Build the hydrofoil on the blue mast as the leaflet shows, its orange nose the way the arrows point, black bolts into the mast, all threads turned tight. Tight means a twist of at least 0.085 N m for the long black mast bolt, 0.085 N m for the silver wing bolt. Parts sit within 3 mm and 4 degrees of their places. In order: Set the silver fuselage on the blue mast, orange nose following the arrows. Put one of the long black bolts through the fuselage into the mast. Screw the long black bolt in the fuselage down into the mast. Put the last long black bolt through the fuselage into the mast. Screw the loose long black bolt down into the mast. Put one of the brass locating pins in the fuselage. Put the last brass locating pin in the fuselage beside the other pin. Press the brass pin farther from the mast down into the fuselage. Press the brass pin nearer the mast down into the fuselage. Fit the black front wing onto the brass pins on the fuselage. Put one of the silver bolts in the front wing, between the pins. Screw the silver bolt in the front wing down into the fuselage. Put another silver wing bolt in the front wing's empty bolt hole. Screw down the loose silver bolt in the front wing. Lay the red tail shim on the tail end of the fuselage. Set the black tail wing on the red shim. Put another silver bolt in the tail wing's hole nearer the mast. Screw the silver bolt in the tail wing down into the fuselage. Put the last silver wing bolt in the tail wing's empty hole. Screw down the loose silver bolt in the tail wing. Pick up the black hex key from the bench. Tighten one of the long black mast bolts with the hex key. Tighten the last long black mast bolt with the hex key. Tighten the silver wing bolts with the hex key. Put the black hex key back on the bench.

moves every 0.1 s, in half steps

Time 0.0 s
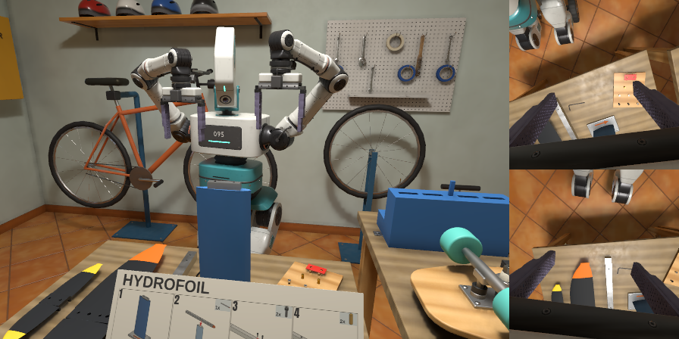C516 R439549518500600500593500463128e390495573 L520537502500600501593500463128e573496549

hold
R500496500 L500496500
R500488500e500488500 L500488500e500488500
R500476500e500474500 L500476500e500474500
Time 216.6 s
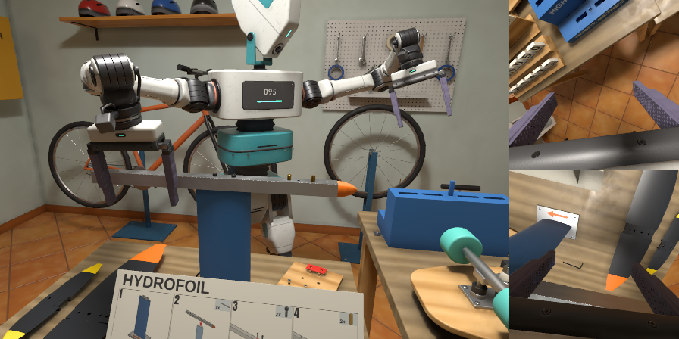C516 R438564405504598519400503508128e402498457 L636529499522594474419533548128e631496586

R395552520508504502500
R395554520510506503500
R395554518510506501500
R400552518508504500500
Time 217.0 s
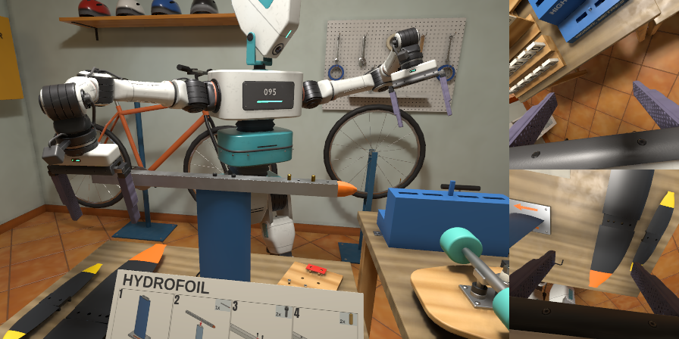C516 R415575409505596526401502512128e394504463 L636529499522594474419533548128e631496586

R408550516506504502500
R423540514506504502500
R440530512506502502500
R463520506
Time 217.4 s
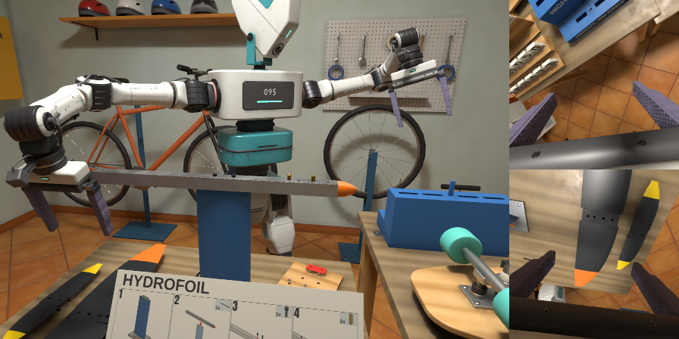C516 R400583412505595530401501514128e391508465 L636529499522594474419533548128e631496586

R481510503
R491504502
hold
hold
R500500500500502500500
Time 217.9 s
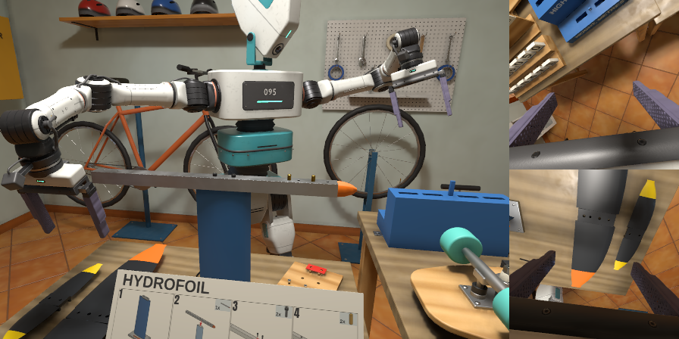C516 R398584412504595530401500514128e391508466 L636529500522594474419533548128e631496586

hold
hold
R500506500 L500506500
R500516500e503510497 L500516500e500514500
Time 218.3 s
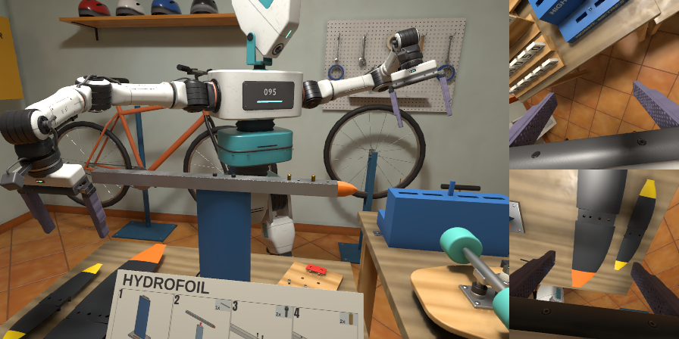C516 R398585412505595530401500515128e391508466 L636530499522594474419533548128e631496586

R501526498e503524497 L500526500e500528500
R501534498e501538498 L500536500e500538500
R502544501e501542498 L500544500e500542500
R499552502e501544498 L500552500e501548502
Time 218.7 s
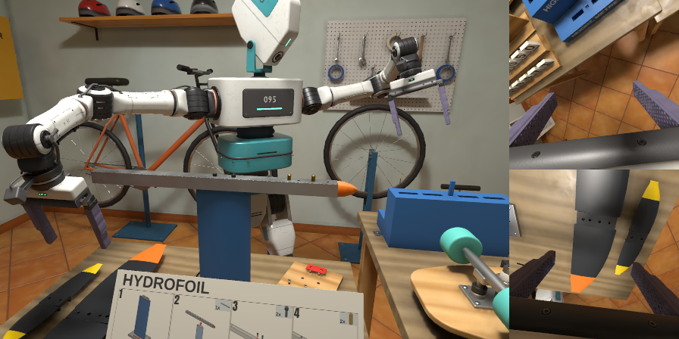C516 R398593412505595530401500515128e391515466 L636538499522594474419533548128e631504586

R500548500e502542499 L500548500e499544502
R500544500e501542498 L500544500e499542502
R501542498e500544500 L500542500e500544500
R500542500e500544500 L500542500e500544500
